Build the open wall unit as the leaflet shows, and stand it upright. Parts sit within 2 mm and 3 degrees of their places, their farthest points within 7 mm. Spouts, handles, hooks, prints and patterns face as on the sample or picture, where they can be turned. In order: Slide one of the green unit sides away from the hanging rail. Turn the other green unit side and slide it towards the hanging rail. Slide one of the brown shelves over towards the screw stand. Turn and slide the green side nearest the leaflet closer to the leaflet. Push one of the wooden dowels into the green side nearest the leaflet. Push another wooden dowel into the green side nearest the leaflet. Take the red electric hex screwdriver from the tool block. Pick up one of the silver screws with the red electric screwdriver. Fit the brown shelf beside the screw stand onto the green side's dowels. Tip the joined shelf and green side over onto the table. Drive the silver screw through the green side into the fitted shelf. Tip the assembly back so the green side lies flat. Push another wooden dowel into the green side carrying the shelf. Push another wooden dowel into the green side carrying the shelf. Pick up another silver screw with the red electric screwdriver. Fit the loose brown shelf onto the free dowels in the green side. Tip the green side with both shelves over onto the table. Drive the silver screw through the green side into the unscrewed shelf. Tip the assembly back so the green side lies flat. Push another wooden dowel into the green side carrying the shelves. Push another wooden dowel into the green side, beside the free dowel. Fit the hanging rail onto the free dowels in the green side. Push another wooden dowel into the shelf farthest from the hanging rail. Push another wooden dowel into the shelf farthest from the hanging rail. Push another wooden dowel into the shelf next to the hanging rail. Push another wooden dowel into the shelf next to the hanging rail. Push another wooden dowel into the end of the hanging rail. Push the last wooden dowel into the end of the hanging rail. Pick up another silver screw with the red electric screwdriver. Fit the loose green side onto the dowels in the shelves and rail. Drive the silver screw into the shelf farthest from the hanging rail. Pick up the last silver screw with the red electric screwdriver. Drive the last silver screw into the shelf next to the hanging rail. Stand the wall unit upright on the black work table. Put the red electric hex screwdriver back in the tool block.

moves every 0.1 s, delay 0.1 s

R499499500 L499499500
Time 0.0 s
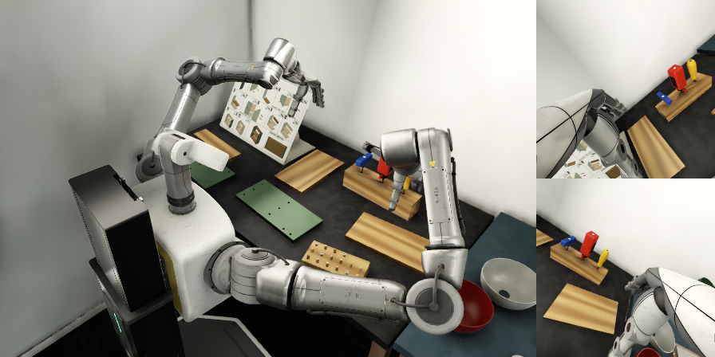C537 R589674465500600500576500565104t509490633i525612635m507613635r489613631e580669376 L530661560500600500424500435104t509510633i525388635m506387635r489387631e435644581

R498498500 L499498500
R498495500e501497502 L498496500e501498500
R499492500e501493501 L498492500e501494501
R499488500e501490501 L498488500e501490501
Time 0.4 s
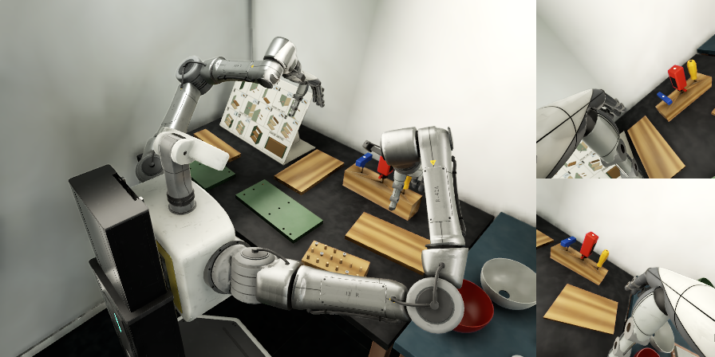C537 R589673465500600500576500565104t509490633i525612635m507613635r489613631e580668376 L530660560500600500424500435104t509510633i525388635m506387635r489387631e435643581

R498485500e501487501 L499485499e501486500
R498482500e501483502 L499482500e501483500
R499478500e501480502 L499479500e502481500
R499475500e501479503 L498476500e502480500
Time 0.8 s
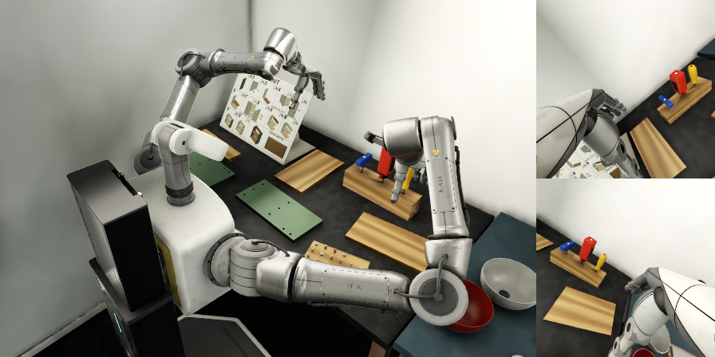C537 R589664465500600500576500565104t509490633i525612635m507613635r489613631e580659376 L530652560500600500424500435104t509510633i525388635m506387635r489387631e435634581

R498473500e501478504 L498473500e502478499
R498474500e501478503 L499474500e502478499
R499478500e501480502 L499478499e502480500
R499479500e501480501 L498479499e501481500
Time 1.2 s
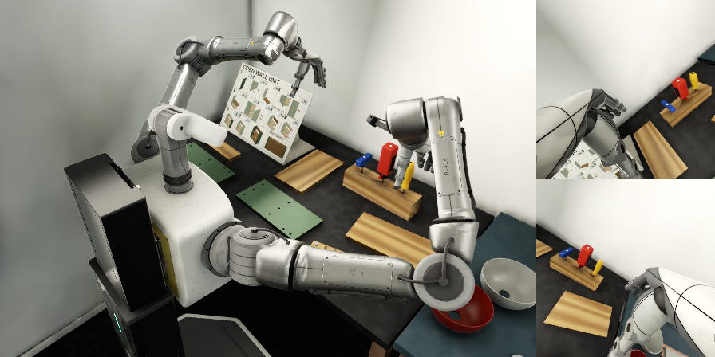C537 R589655465500600500576500565104t509490633i525612635m507613635r489613631e580652377 L530642560500600500424500435104t509510633i525388635m506387635r489387631e435626581

R499480500e501481501 L498480500e501482500
R498480499e501483501 L498481500e501483501
R498479500e501482502 L499480500e502482501
R499478500e501480502 L499478500e502480500
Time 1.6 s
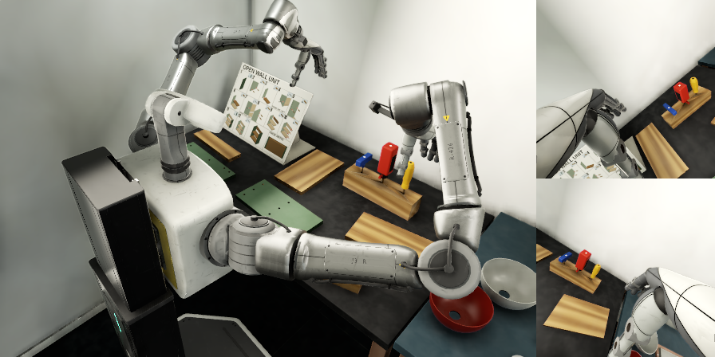C537 R589646465500600500576500565104t509490633i525612635m507613635r489613631e580643377 L529633560500600500424500435104t509510633i525388635m506387635r489387631e435618581

R499479500e501480501 L498479500e501480500
R498479500e501480501 L498478500e501480500
R498479500e501481501 L498479500e502481500
R499478500e501480502 L499478500e502481500
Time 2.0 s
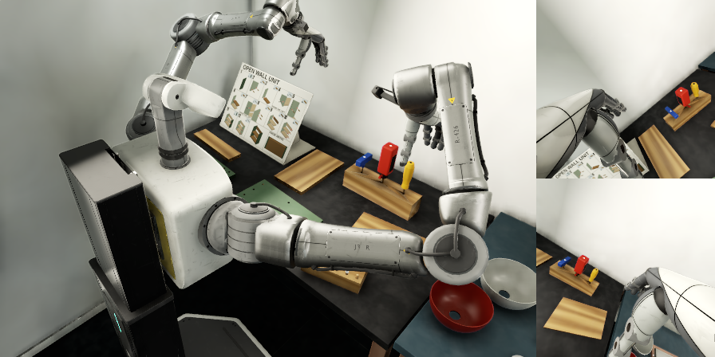C537 R589637465500600500576500565104t509490633i525612635m507613635r489613631e580634377 L530624560500600500424500435104t509510633i525388635m506387635r489387631e435609581

R499478500e501481502 L499479500e502481500
R498479500e501481502 L498480499e501481500
R498480500e501482502 L498480499e501482500
R498480499e501482502 L498480500e502482500
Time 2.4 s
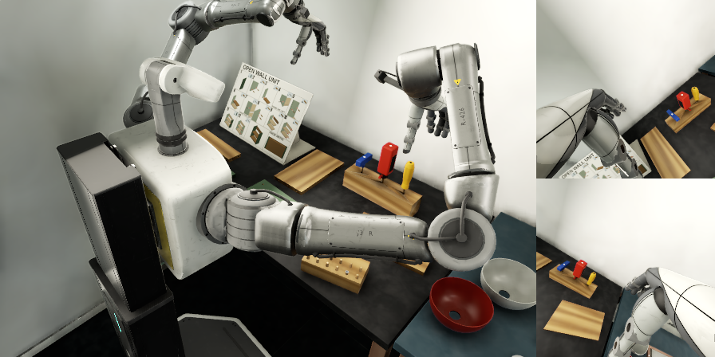C537 R589628465500600500576500565104t509490633i525612635m507613635r489613631e580625377 L530615559500600500424500435104t509510633i525388635m506387635r489387631e435600581

R499480499e501482501 L498480500e502482501
R499478500e501480502 L499479500e502480501
R498477500e501479502 L499477500e502479500
R498477500e501479502 L498477500e501479500
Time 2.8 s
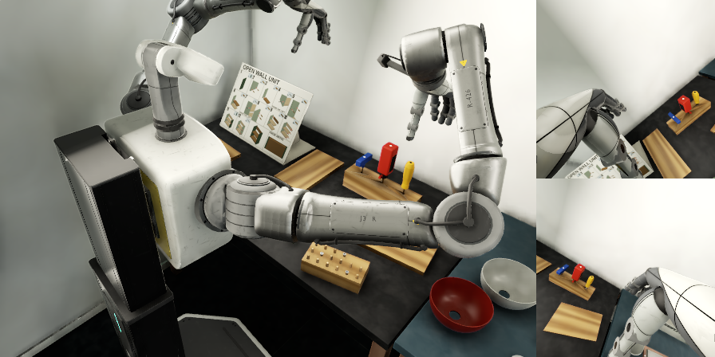C537 R589619465500600500576500565104t509490633i525612635m507613635r489613631e580616377 L530606560500600500424500435104t509510633i525388635m506387635r489387631e435591581

R498477500e501479502 L498478500e501480500
R498478500e501480502 L498478500e502481500
R498480500e501481502 L498480500e502482500
R499480500e501482502 L498481500e502482500
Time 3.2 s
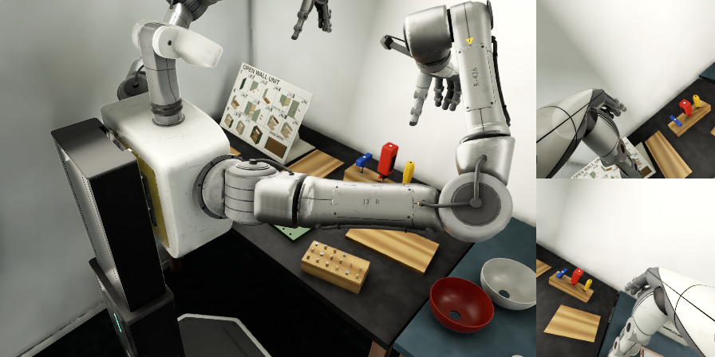C537 R589610465500600500576500565104t509490633i525612635m507613635r489613631e580607377 L530597560500600500424500435104t509510633i525388635m506387635r489387631e435581581

R499480500e501482502 L498480500e502482500
R498479500e501481502 L498479500e502481500
R498479500e501481502 L498479500e502481500
R498479500e501481502 L498480500e502481500
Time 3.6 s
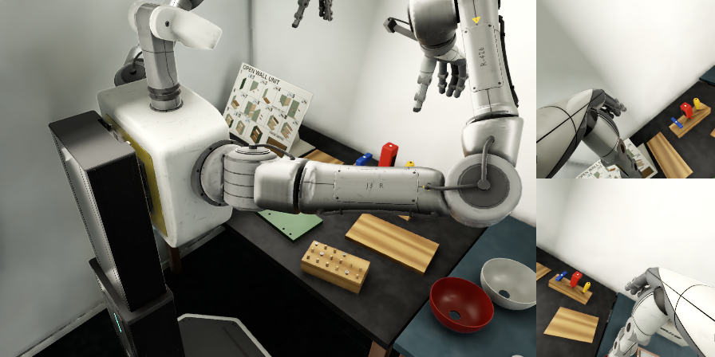C537 R589601465500600500576500565104t509490633i525612635m507613635r489613631e580598377 L530588560500600500424500435104t509510633i525388635m506387635r489387631e435573581

R498480500e501481502 L499480500e502481500
R498480500e501481502 L499479499e502481500
R498480500e501482502 L498480499e502482500
R498481499e501483502 L498482500e501483501
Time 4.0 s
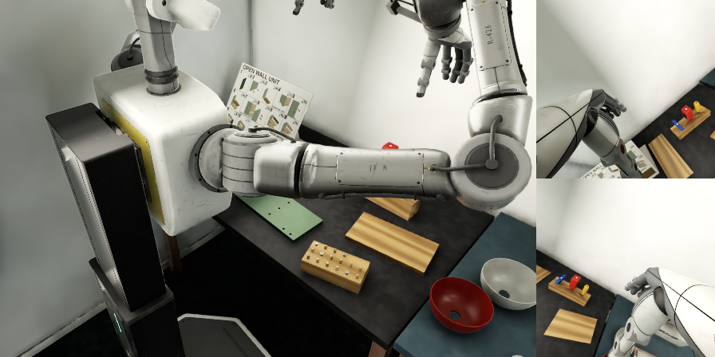C537 R589593465500600500576500565104t509490633i525612635m507613635r489613631e580589377 L530579559500600500424500435104t509510633i525388635m506387635r489387631e435564581

R498484499e501484500 L498485500e501484502
R499488500e501487500 L498488500e501488502
R499492500e501492501 L498492500e501493501
R498495500
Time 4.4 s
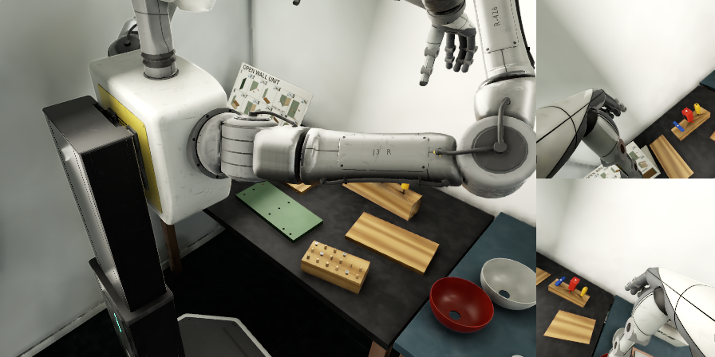C537 R589587465500600500576500565104t509490633i525612635m507613635r489613631e580582376 L530574559500600500424500436104t509510633i525388635m506387635r489387631e435556581

hold
hold
L498498500
hold
hold
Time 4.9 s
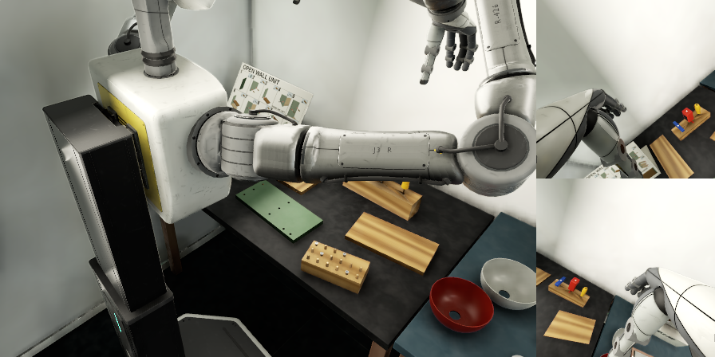C537 R589586465500600500576500565104t509490633i525612635m507613635r489613631e580581376 L530573560500600500424500435104t509510633i525388635m506387635r489387631e435556581

R498499500 B500497506
B499491520
B498484536
B498478550
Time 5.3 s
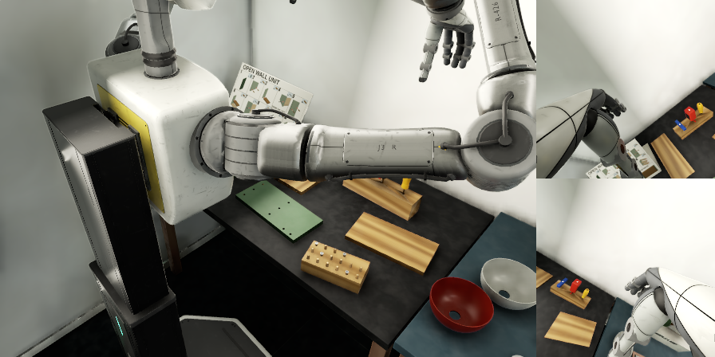C537 R589586470500600500574500568104t509490633i525612635m507613635r489613631e582581378 L526573562500600500426500432104t509510633i525388635m506387635r489387631e432556580

B499473560
B499470566
B498471565
B498473560
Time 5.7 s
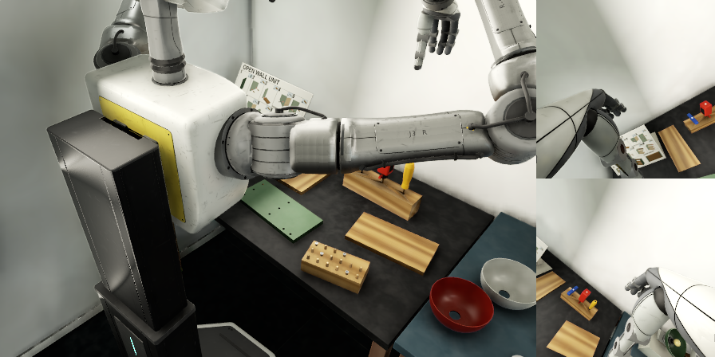C537 R588586488500600500560500580104t509490633i525612635m507613635r489613631e598581396 L509573566500600500440500420104t509510633i525388635m506387635r489387631e415556568

B498478550
B499484536
B499492518
hold
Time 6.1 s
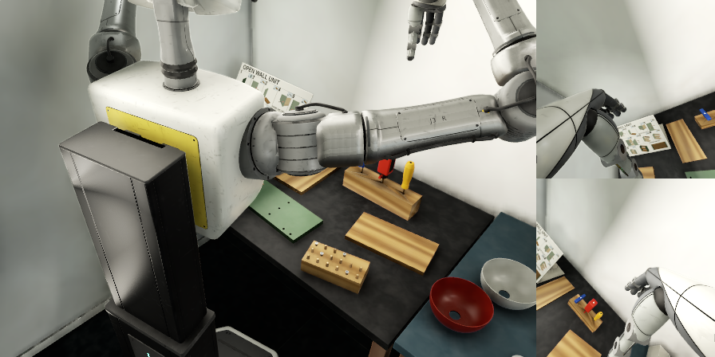C537 R586586501500600500549500587104t509490633i525612635m507613635r489613631e608581413 L497573568500600500451500413104t509510633i525388635m506387635r489387631e401556556

hold
hold
hold
hold
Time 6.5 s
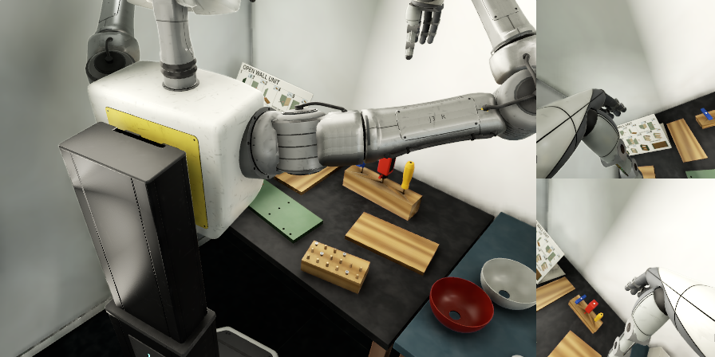C537 R585586501500600500548500587104t509490633i525612635m507613635r489613631e608581414 L496573568500600500451500413104t509510633i525388635m506387635r489387631e400556555

L496507502
L492517505500501500500
L487527510500502500500
L484534513500502499500
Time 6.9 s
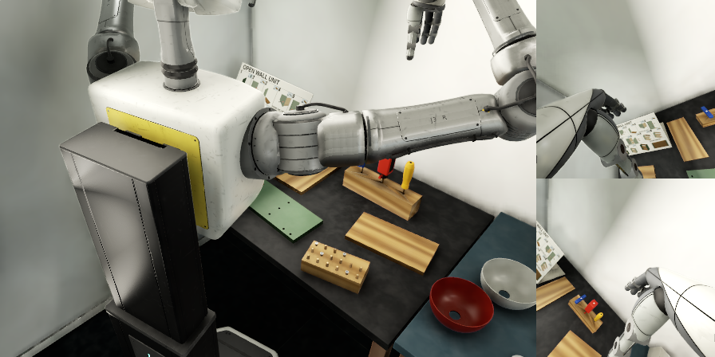C537 R586586501500600500548500587104t509490633i525612635m507613635r489613631e608581414 L495578570500600500451500413104t509510633i525388635m507387635r489387631e398558555

L482540515500503499500
L481544516500503500500
L481546516500503500500
L482547515500503500500e475525500
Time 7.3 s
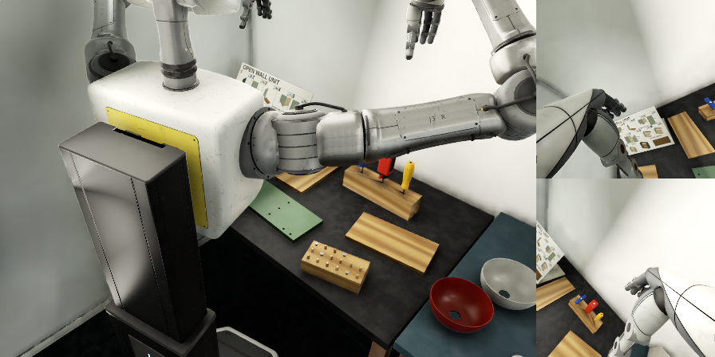C537 R585586501500600500548500587104t509490633i525612635m507613635r489613631e608581414 L487597577500600500447500415104t509510633i525388635m506387635r489387631e388569557

L482547513500503500500e476522498
L481547513500503500500
L482548512500503500500
L483548510500503499500
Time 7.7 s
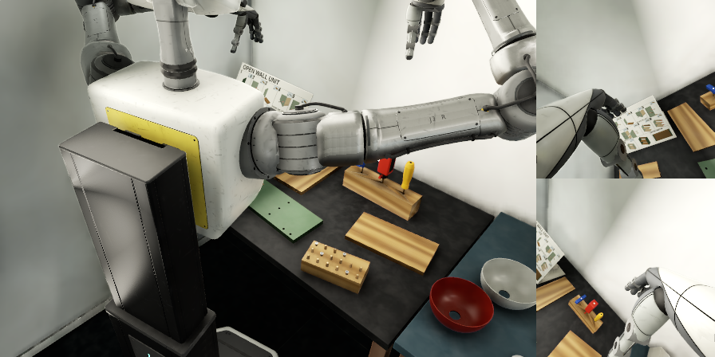C537 R585586501500600500548500587104t509490633i525612635m507613635r489613631e608581414 L479618583500600500443500418104t509510633i525388635m506387635r489387631e377579556

L483549508500503499500
L483549507500503500500
L484550505500503500500
L485550504501503499500e488523495
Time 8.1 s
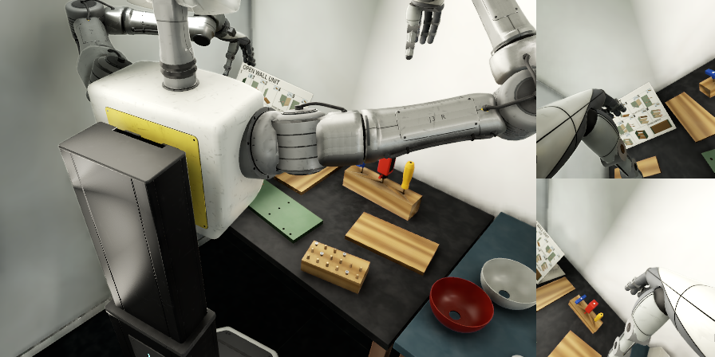C537 R585586501500600500548500587104t509490633i525612635m507613635r489613631e608581414 L473640587500600500439500421104t509510633i525388635m506387635r489387631e368590554

L484550503501503499500e488522494
L483549502500503500500e489522495
Re500499502 L482549501500503500500e489523494
L481548500501503499500
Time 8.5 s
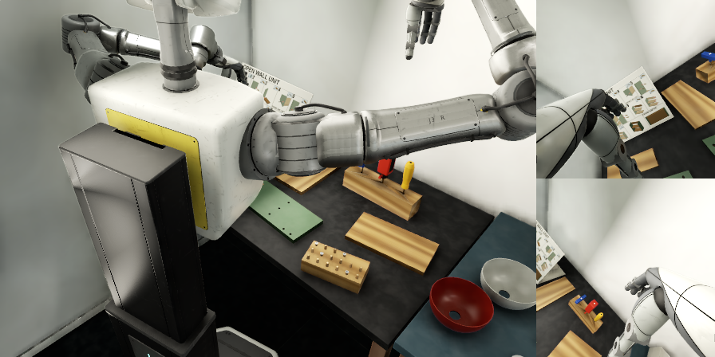C537 R585586501500600500548500587104t509490633i525612635m507613635r489613631e608581414 L466662588500600500435500424104t509510633i525388635m506387635r489387631e362599551

L479548499501503499500
L478547500500503500500
L477547500500503500500
L476547500501503500500
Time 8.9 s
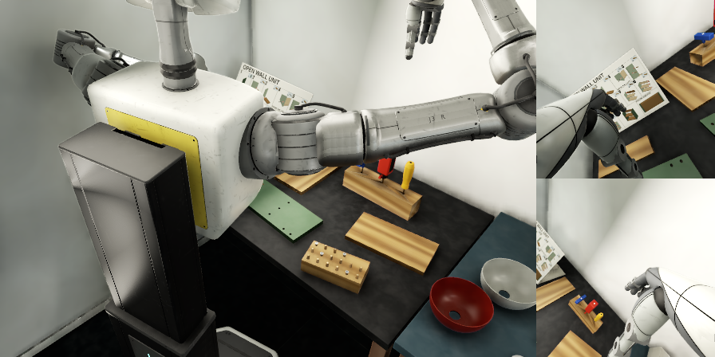C537 R585586501500600500548500587104t509490633i525612635m507613635r489613631e608581414 L457684589501600501431501427104t509510633i525388635m506387635r489387631e356609547

L474546499501503499500
L473545499500503499500e490518489
L472544498500502500500e492519489
L472543499501502500500e492521488
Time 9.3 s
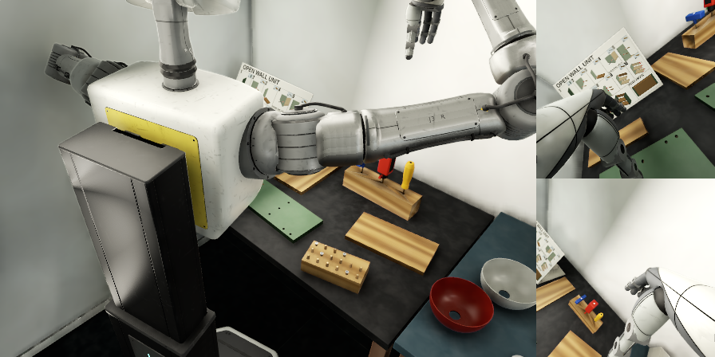C537 R585586501500600500548500587104t509490633i525612635m507613635r489613631e608581414 L445704589501600501428502431104t509510633i525388635m506387635r489387631e351618542

L473541499501502499500
L477537498500502499500
L482528498500502500500
L486520499
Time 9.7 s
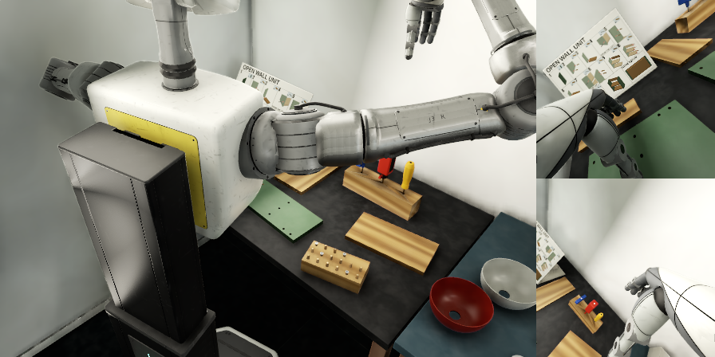C537 R585586501500600500548500587104t509490633i525612635m507613635r489613631e608581414 L435722588502600501426502433104t509510633i525388635m506387635r489387631e347627536

L490514499501501500500
L493510499
L495506499
L497504499500500500500
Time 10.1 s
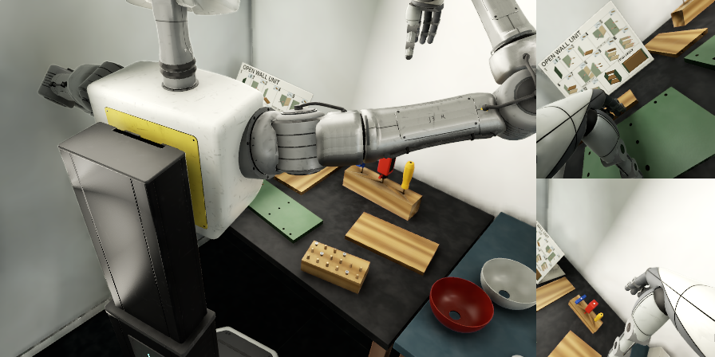C537 R585586501500600500548500587104t509490633i525612635m507613635r489613631e608581414 L431728588502600502425503434104t509510633i525388635m506387635r489387631e346631533

hold
L500500499
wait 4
L499498499
L499498498
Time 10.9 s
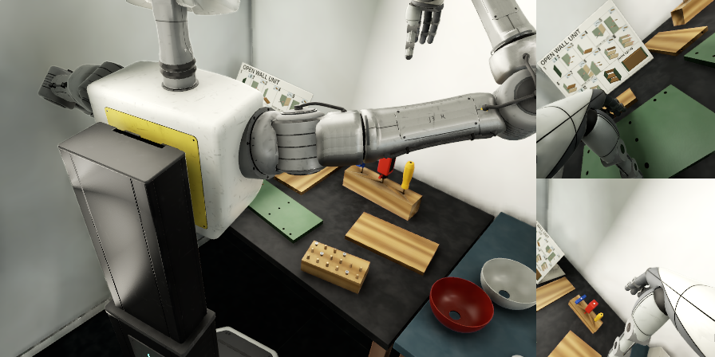C537 R585586501500600500548500587104t509490633i525612635m507613635r489613631e608581414 L430729588502600502425503434104t509510633i525388635m506387635r489387631e346632533

hold
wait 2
Lt500501500i500498500
Lt499508497i500490495m500494497r500498499
Lt498518491i500481489m500487492r500489494
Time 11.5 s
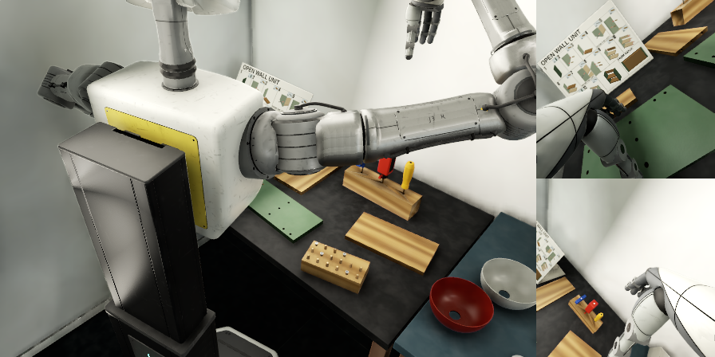C537 R585586501500600500548500587104t509490633i525612635m507613635r489613631e608581414 L430729588502600502425503434104t509510633i525387635m506387635r489387631e346632533

Lt497523487i500475482m500479486r500479486
Lt498520485i500481483m500481484r500479485
Li500490490m500484485r500483485
Li500495493m500491491
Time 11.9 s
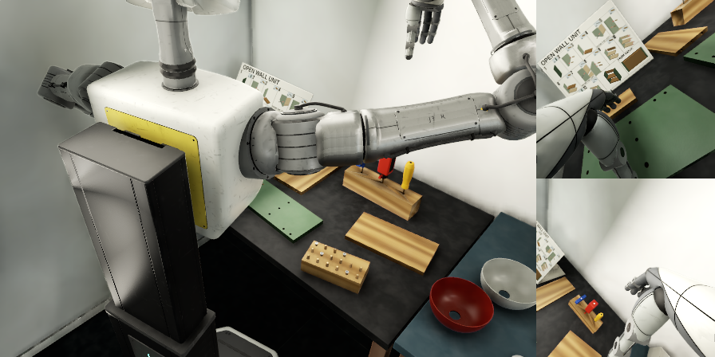C537 R585586501500600500548500587104t509490633i525612635m507613635r489613631e608581414 L430729588502600502425503434104t506531623i525363618m507367621r489367619e346632533

Lt500503497m500495496r500495494
Li500498498
L500503498t500499501i500503504m500503504r500503503
L500511497t499494504i500503502m500502501
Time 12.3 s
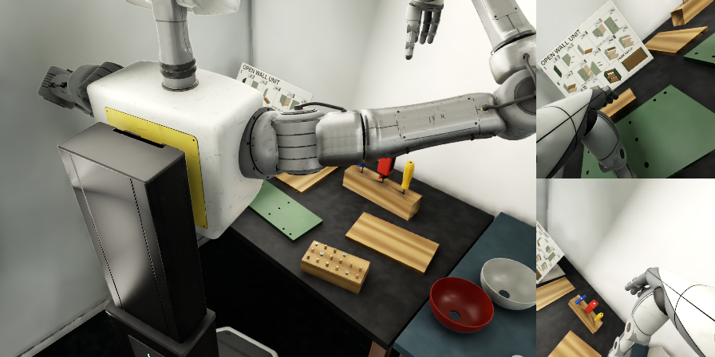C537 R585586501500600500548500587104t509490633i525612635m507613635r489613631e608581414 L430729588502600502425503434104t506539615i525358612m507357612r489358609e346632533

L500518497t500499500i500501501m500501501r500500501
L500520498t500498501i500502501m500501500r500501501
L500517498t500502499i500501502m500502502
L499513498t500501499r500501501
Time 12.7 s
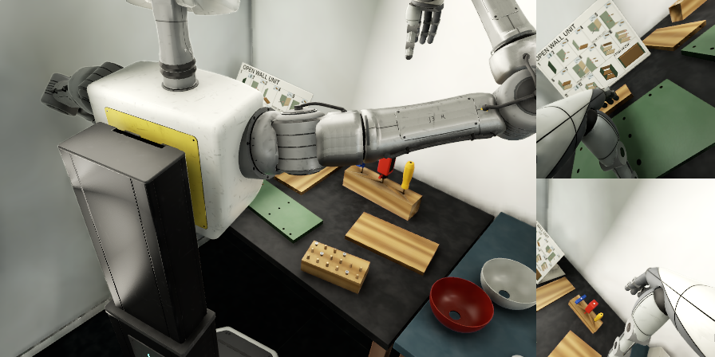C537 R585586501500600500548500587104t509490633i525612635m507613635r489613631e608581414 L430736587502600501425503434104t506536617i525360614m507360614r489360611e347638531

L500509499
L500506499
L500503499
hold
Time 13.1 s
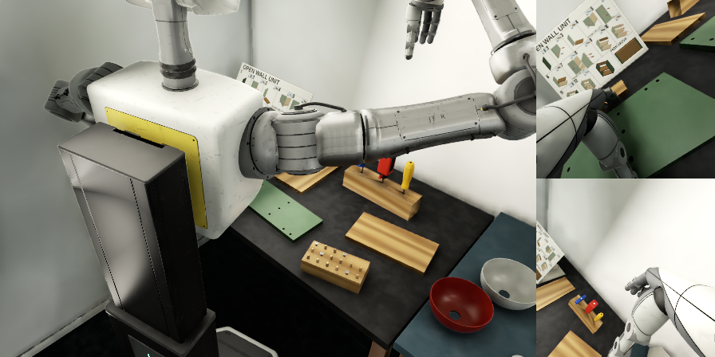C537 R585586501500600500548500587104t509490633i525612635m507613635r489613631e608581414 L430741587502600502425503434104t506537616i525361616m507362616r489361612e349642530

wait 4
Lt500496503i500505504m500503503r500504504
Lt500494507i500508507m500506506r500508507
Lt501489509i500510509m500509509r500510508
Lt501488506i500511508m500510508r500511508
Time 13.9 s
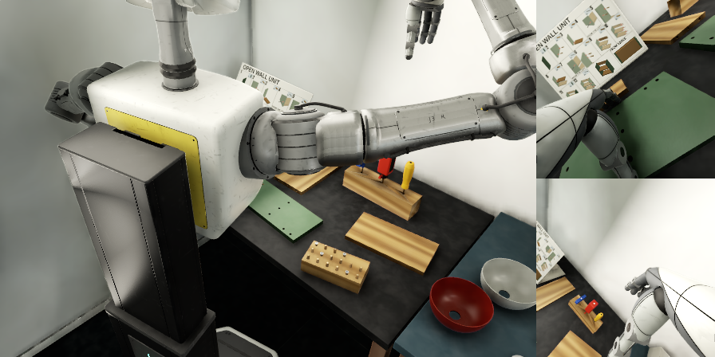C537 R585586501500600500548500587104t509490633i525612635m507613635r489613631e608581414 L430741587502600502425503434104t506533620i525366620m507365619r489365616e349642530

Lt500496503i500509506m500511508r500510508
Lt500500501i500504502m500501500r500501500
Lt500495503i500504501r500503501
Lt500491504i500504501m500499497
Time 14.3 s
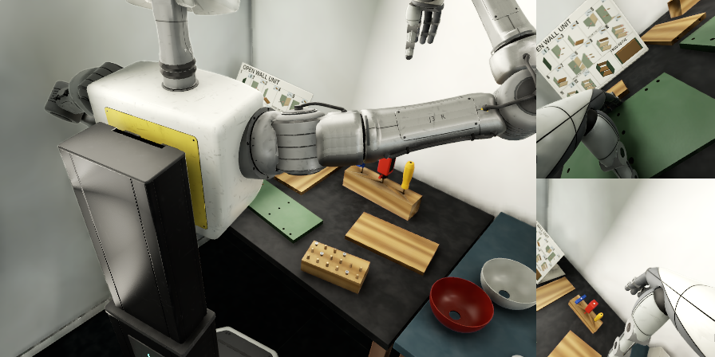C537 R585586501500600500548500587104t509490633i525612635m507613635r489613631e608581414 L430740587502600502425503434104t506531623i525373626m507373627r489373624e349642530

L499501499t500492503i500504501m500501499r500499500
Lt499494503i500507504m500504502r500502500
L497500498t499496502r500503501
L492500496500499500500t499496502r500502501
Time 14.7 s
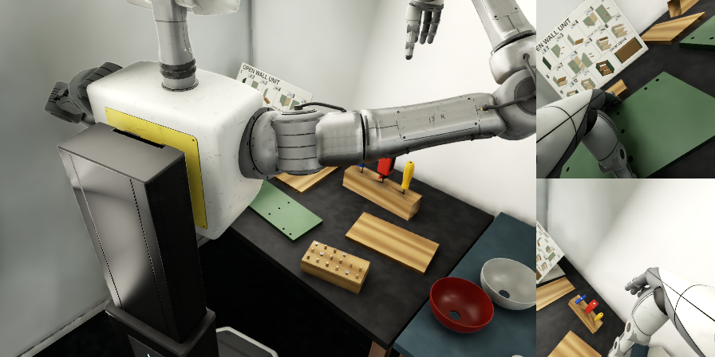C537 R585586501500600500548500587104t509490633i525612635m507613635r489613631e608581414 L430741587502600502425503434104t507527625i525371625m507371625r489372622e349642530

L485500494t499494503r500501500
L478501492500498501500t499494503
L472501490500497501500t499494503i499506502
L468501489t499494503r500501500
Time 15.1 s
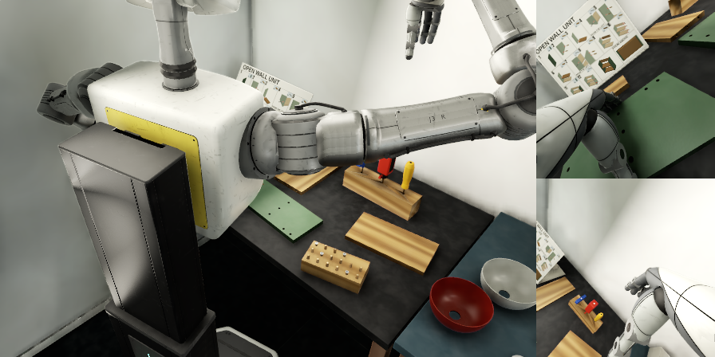C537 R585586501500600500548500587104t509490633i525612635m507613635r489613631e608581414 L423741584502600502426503432104t507527625i525372626m507372626r489372622e345642526

L467501489499498500500t499494503r500500499
L467501489499498500500t499494502
L469501490500498500500t499495502
L473501491500498500500t499495502r500499500
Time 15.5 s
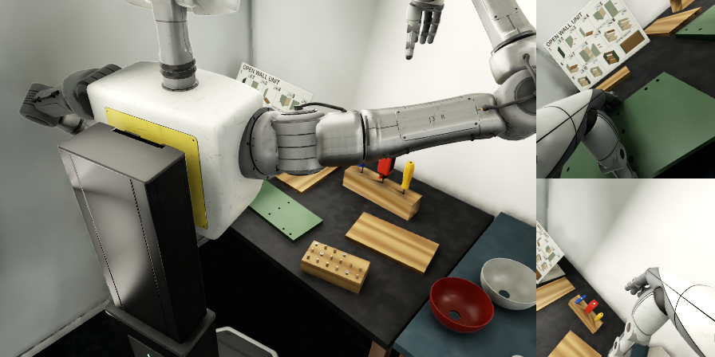C537 R585586501500600500548500587104t509490633i525612635m507613635r489613631e608581414 L410741580502600502428503430104t507527625i525372625m507372626r489371621e337639519

L479501493500498500500t499495502
L484501494t499495502
L488500495500499501500t499495502r500501500
L492500496t499495503
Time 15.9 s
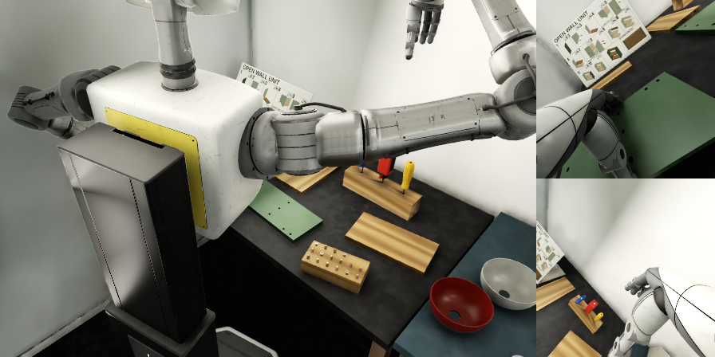C537 R585586501500600500548500587104t509490633i525612635m507613635r489613631e608581414 L402741577502600502430503429104t507527625i525372625m507372626r489370621e332638512

L495500498500499500500t499495503
Lt499495502r500499500
Lt499496501m500504501
Lt499495502
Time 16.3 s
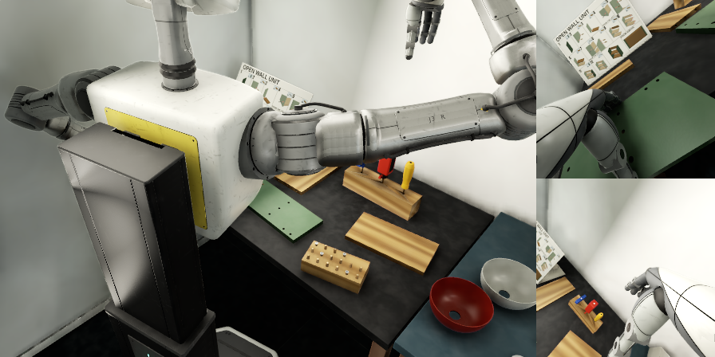C537 R585586501500600500548500587104t509490633i525612635m507613635r489613631e608581414 L400741576502600502431503428104t507528625i525372625m507372626r489370621e331637511

Lt499494503r500501500
Lt499497501i500503501m500501500
Lt500501500i500500501m500499500r500499500
Lt500501499i500499500r500498499
L500500499t500503498i500500499m500500499r500498499
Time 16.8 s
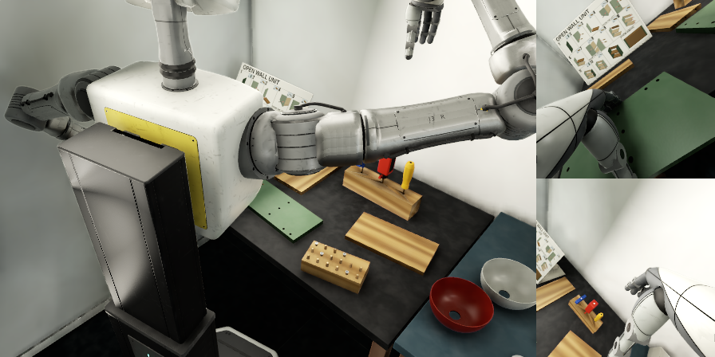C537 R585586501500600500548500587104t509490633i525612635m507613635r489613631e608581414 L400741576502600502431503428104t507527625i525370625m507371625r489370621e331637511

Li500500499m500500499r500498498
Lt500502498i500499499m500499499
Lt500504494i500495495m500495495r500495496
Lt500507492i500491492m500491492r500492493
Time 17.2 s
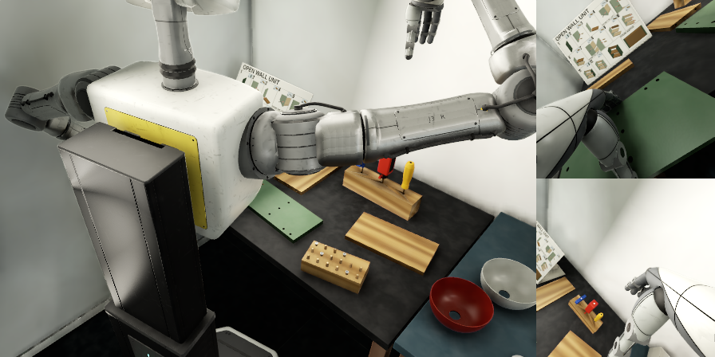C537 R585586501500600500548500587104t509490633i525612635m507613635r489613631e608581414 L400741576502600502431503428104t506532622i525370623m507370624r489368618e331637511

Lt500507492r500494495
Lt500505496r500497497
Lt500502499i500499499
hold
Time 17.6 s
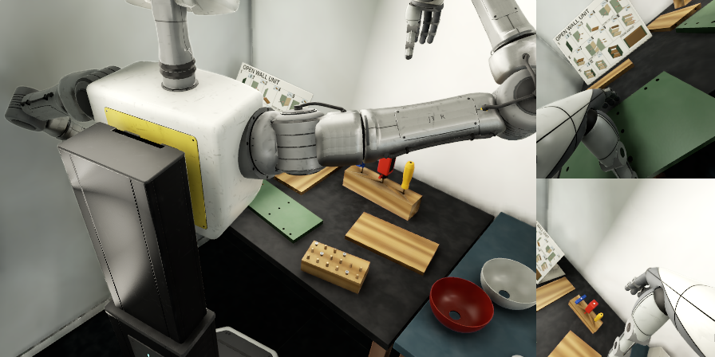C537 R585586501500600500548500587104t509490633i525612635m507613635r489613631e608581414 L400741576502600502431503428104t506538616i525361616m507361616r489361612e331638511

L500494499
L500485499
L503475501
L508467505
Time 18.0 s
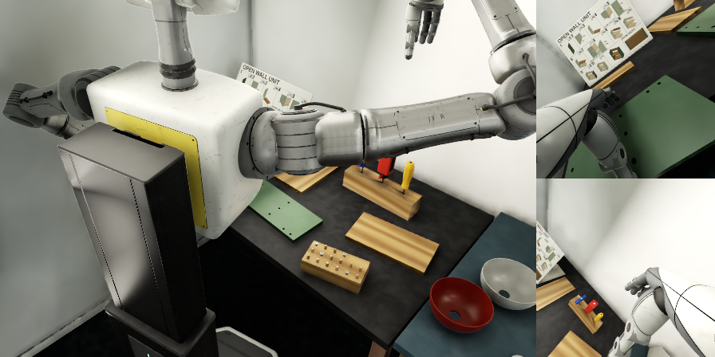C537 R585586501500600500548500587104t509490633i525612635m507613635r489613631e608581414 L400737576502600502431503428104t506538616i525361616m507361616r489361612e330635511

L518465513e507470526
L529467521e516475534
L536470525
L539471524
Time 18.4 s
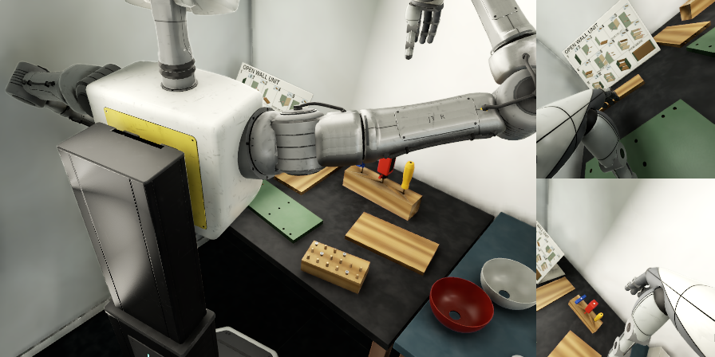C537 R585586501500600500549500587104t509490633i525612635m507613635r489613631e608581414 L410723584502600502431503428104t506538616i525361616m507361616r489361612e332624520

L542472519
L545474511500501500500
L548477501
L549480492
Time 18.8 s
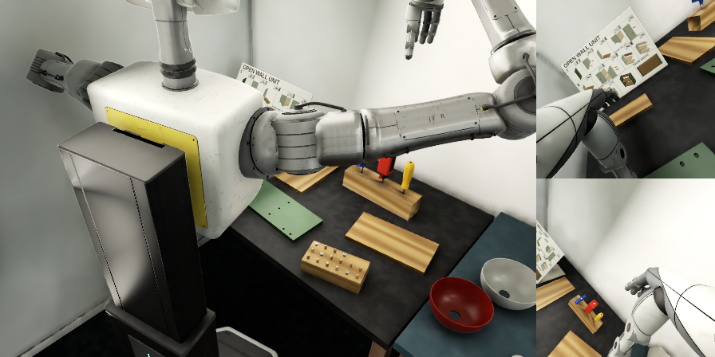C537 R585586501500600500548500587104t509490633i525612635m507613635r489613631e608581414 L429712591502600502430503428104t506538616i525361616m507361616r489361612e342619533

L550484483
L548488477500501500500e523514515
L546491472e525517514
L545495469501501500500e525523511
